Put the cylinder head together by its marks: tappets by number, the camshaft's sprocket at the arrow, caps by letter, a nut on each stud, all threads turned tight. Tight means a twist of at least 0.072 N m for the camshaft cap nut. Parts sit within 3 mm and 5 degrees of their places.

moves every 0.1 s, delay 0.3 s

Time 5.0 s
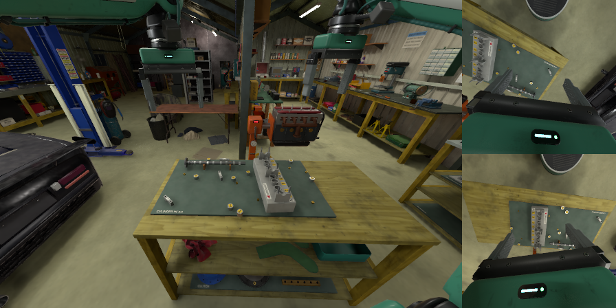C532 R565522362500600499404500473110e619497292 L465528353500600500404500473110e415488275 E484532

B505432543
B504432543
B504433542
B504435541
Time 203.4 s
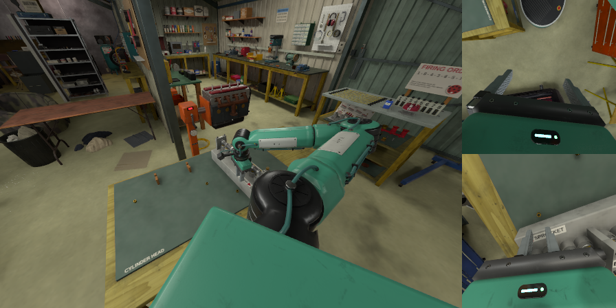C539 R512639377500600499459500591027e598564351 L395527193500600500517500401110e416505109 E434538

R498524499500485500500
R499525499500490500500
R500519499500495500500
R501511500
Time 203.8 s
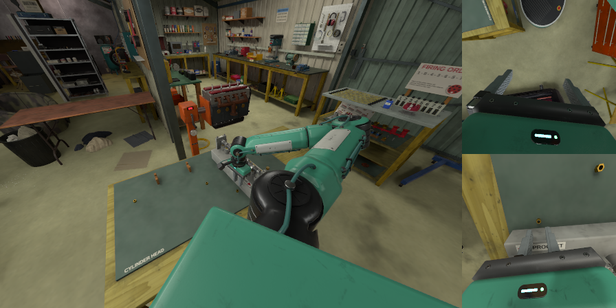C539 R509649377500600500433500574027e594563355 L395526193500600500517500401110e416505109 E434538

R501504499
R500501498
R500500499
hold
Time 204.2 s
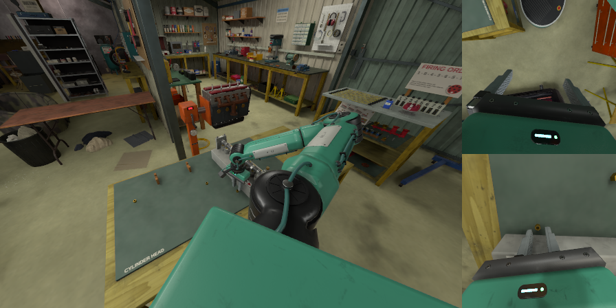C539 R509657377500600500426500567027e591562358 L395526193500600500517500401110e416505109 E434538

R501499499
hold
hold
hold
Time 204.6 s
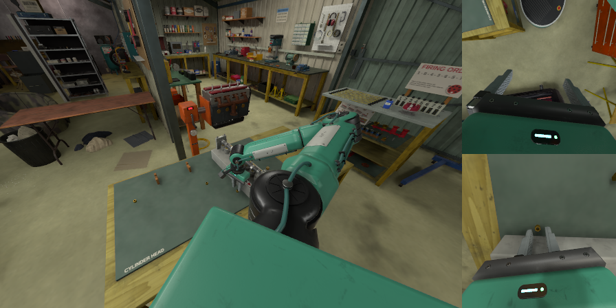C539 R509658377500600500426500568027e590562359 L395526193500600500517500401110e416505109 E434538

R501502499
R501506498501499500500
R501510497501498500500e498502502
R501511497
R501509498500499501500
R501506499
